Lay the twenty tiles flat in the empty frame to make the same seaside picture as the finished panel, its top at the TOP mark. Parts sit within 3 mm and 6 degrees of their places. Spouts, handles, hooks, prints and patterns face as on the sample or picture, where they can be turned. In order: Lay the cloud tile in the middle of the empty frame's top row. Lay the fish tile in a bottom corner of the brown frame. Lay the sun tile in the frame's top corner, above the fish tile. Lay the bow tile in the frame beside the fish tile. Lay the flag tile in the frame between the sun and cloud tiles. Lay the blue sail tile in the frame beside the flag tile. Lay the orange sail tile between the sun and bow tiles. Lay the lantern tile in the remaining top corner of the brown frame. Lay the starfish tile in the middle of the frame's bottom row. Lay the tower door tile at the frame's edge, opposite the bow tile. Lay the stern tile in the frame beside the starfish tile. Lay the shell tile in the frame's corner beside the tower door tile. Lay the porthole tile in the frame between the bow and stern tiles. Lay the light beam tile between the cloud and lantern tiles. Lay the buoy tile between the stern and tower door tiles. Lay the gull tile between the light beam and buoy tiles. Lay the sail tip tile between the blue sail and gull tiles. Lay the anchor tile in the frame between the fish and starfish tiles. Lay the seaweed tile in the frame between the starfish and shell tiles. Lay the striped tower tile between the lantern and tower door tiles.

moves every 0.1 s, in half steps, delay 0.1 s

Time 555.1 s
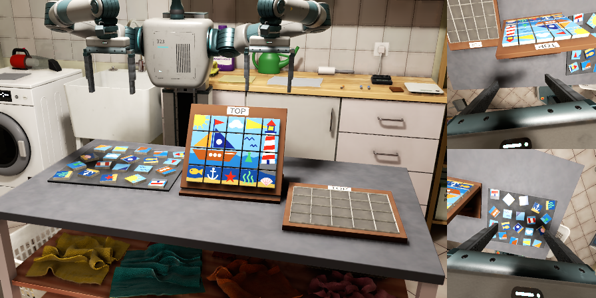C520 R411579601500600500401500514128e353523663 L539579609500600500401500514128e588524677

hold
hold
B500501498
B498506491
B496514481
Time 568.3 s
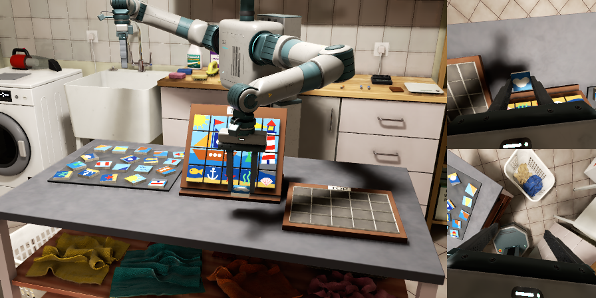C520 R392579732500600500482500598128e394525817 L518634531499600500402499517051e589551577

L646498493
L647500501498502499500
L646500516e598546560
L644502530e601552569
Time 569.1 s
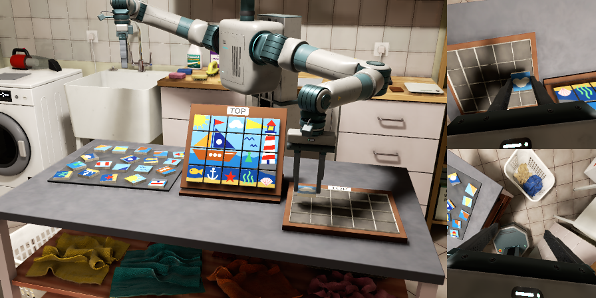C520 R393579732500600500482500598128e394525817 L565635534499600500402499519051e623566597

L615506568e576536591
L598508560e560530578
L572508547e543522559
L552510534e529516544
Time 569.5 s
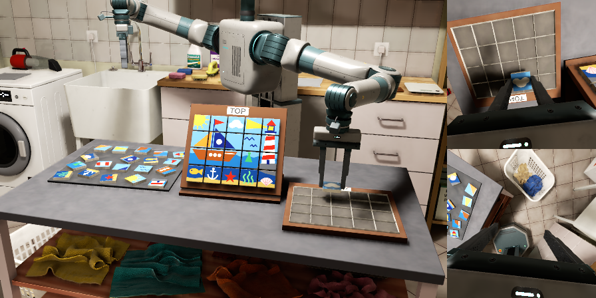C520 R393579733500600500482500598128e394525816 L585636544500600500402500520051e636573612

L529506521e517508526
hold
hold
hold
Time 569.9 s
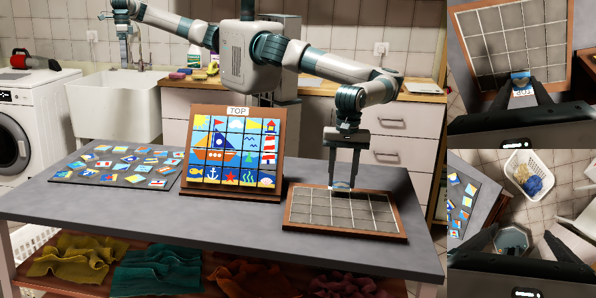C520 R392579732500600500482500598128e394525816 L591638549500600500402500520051e640575618

hold
hold
hold
L499498504
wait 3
L500506503
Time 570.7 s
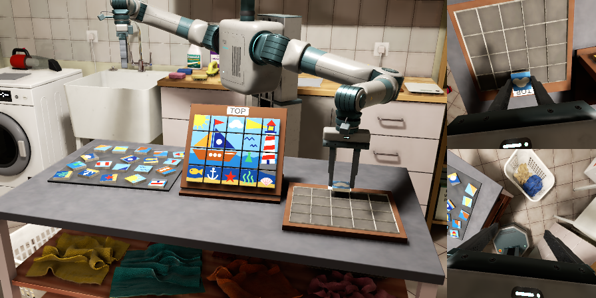C520 R392579732500600500482500598128e394525816 L591638549500600501402500520051e640575618

L501514506
L501522506
L502522504
L500520503
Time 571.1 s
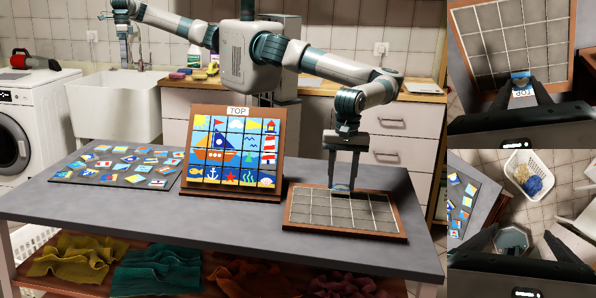C520 R392579732500600500482500598128e394525816 L591641549500600501402500520051e640575618

L500516503
L500510503
L500506503500500500510
L500502503500500500509
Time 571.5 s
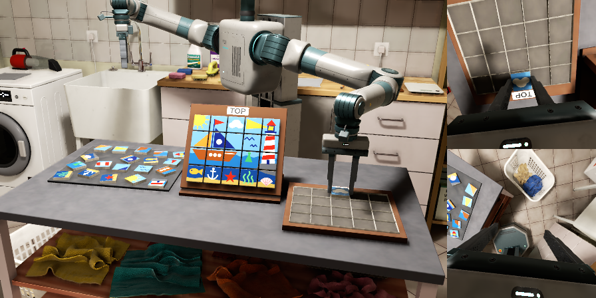C520 R392579732500600500482500598128e394525816 L591644549500600500402500520051e640575619

hold
hold
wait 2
L502484501
L498470499
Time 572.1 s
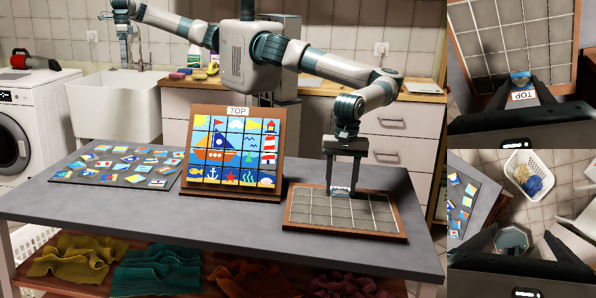C520 R392579732500600500482500598128e394525816 L591644549500600501402500520060e640575618

L480462487e486494479
L455464472500498500500e471488456
L426470452499496502500e449482429
L406476438500494500500e436472416
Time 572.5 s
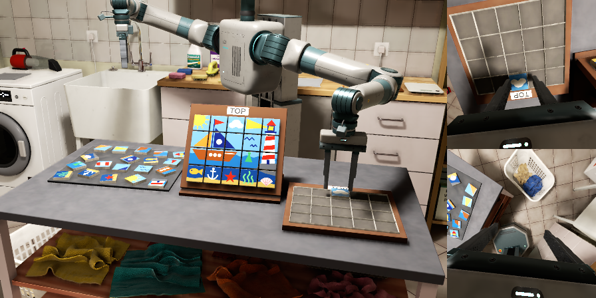C520 R393579733500600500482500598128e394525816 L587639546500600501402500519060e638574616

L389480430500494500500e419462403
L379484430500494500500e407454398
L371486434497494500500e404450406
L367488443497494500500e398444409
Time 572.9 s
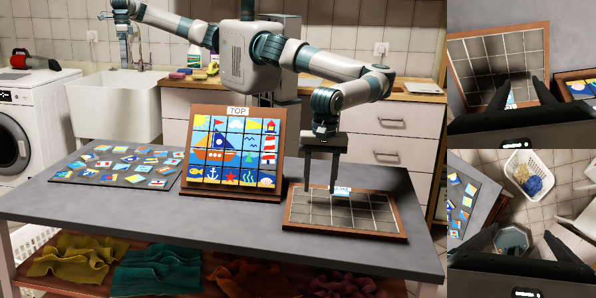C520 R392579732500600500482500598128e394525816 L569636535500600501401500516060e626568601

L361488456497494500500
L356490473499494502500
L352490490499494502500
L354492504499494502500e394454444
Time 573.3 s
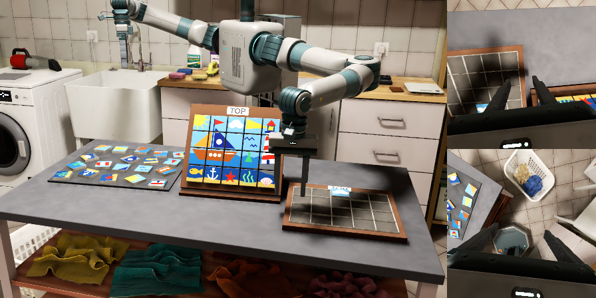C520 R392579732500600500482500598128e394526816 L547635528500600501401500512060e610560587

L354494517499494502500e393456451
L353494524499492502500e394458457
L354494530e389458460
L356494531500494500500e385464465
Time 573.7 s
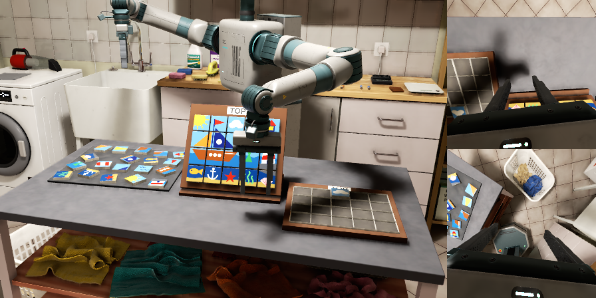C520 R392579732500600500482500598128e394525817 L522635530500600500400500509060e593552579

L354494530500494500500e378466470
L355496528500492500500e370472474
L354496527
L355496526499494502500
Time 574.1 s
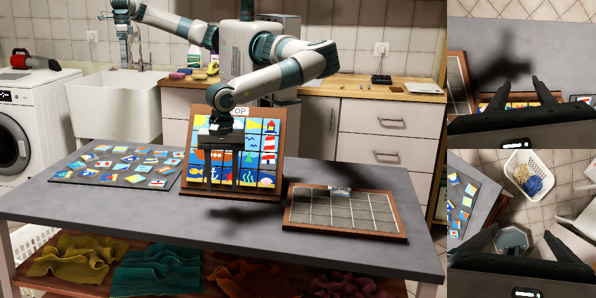C520 R392579732500600500482500598128e394525816 L498634534501600500400501505060e574547573

L354496527500494503500
L354498533500494503500
L358498541499494502500e365490506
L359498552499494502500
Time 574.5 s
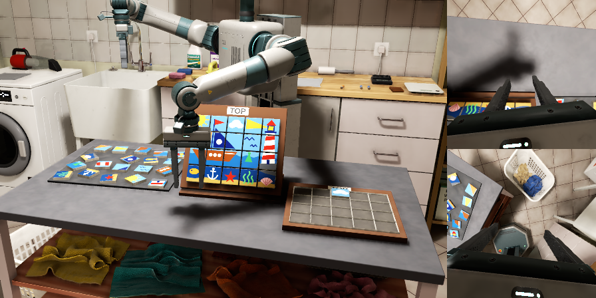C520 R392579732500600500482500598128e394525817 L474634538500600501400500501060e552544572

L368498567499494502500
L379498583499492502500
L395500601e408492519
L411502616500494500500e425490520
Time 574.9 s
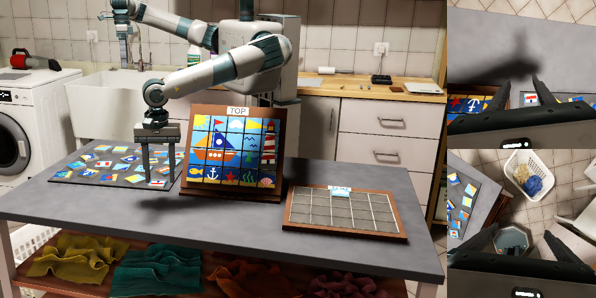C520 R392579733500600500482500598128e394525817 L453634549500600500400500497060e533543574

L430502628500494500500e437486519
L443502636502492501500e448486517
L460504641
L472504646502494501500
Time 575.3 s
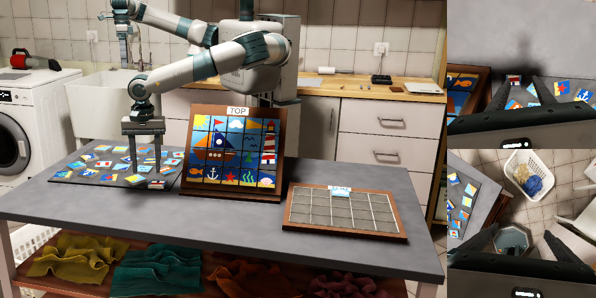C520 R392579733500600500482500598128e394525817 L441635569500600500400500494060e522541577

L482506649500494500500
L487506648500494500500e455488518
L492510649500494500500e450486522
L494512646502494501500e445486525
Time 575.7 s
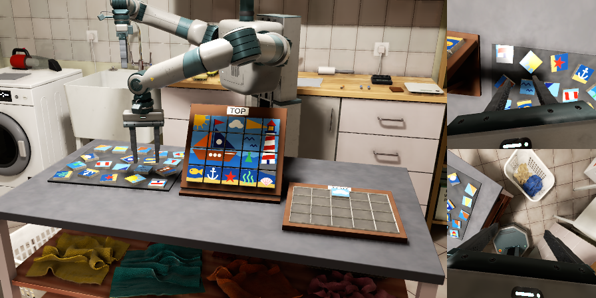C520 R392579733500600500482500598128e394525817 L437636593500600499400500490060e516538579

L496514634502494501500
L497514617502494501500
L497518587503494500500
L498518560
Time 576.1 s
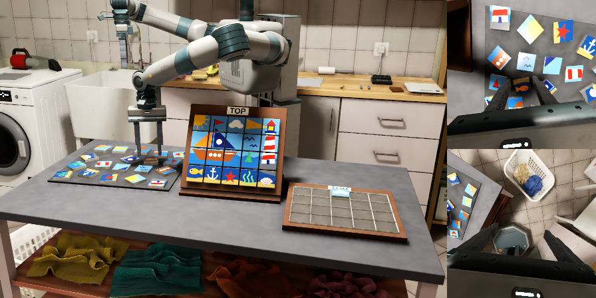C520 R392579733500600500482500598128e394525817 L436638612500600499401500487060e508536583

L500514533
L502506514500498500500
hold
hold
